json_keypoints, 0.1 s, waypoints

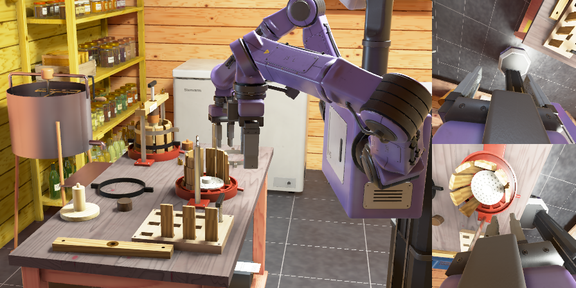R 392 -420 179, 0 1 -100, -97 -23 0, 27. L 360 221 341, 0 0 -100, 0 -100 0, 94. Base. Camera 446 1389 712, -1 -96 -28, -100 1 0
{"right": {"points": [392.2, -421.6, 298.8, 414.5, -414.8, 178.8, 369.1, -425.4, 178.8]}, "left": {"points": [359.6, 220.6, 461.4, 359.7, 163.7, 341.4, 359.7, 277.7, 341.4]}, "base": [0.0, 0.0, 0.000]}

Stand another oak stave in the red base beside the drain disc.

{"right": {"points": [413.1, -314.7, 299.5, 433.9, -301.2, 179.5, 391.0, -326.3, 179.5]}, "left": {"points": [360.2, 220.9, 461.2, 360.2, 163.8, 341.2, 360.2, 277.8, 341.2]}}
